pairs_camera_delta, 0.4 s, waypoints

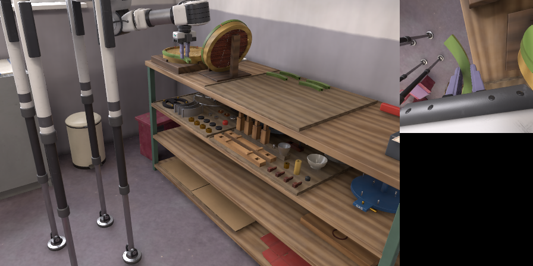R -78 -396 1731, -2 90 44, 82 -24 52, 19. Base. Camera 1365, 2 -90 -44

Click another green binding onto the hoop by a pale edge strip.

position x=-44 y=-50 z=+99 rotation rx=-0.3 ry=+19.9 rz=+9.8 grip=-9 | base forward=+0 left=+0 turn_left=+0.0
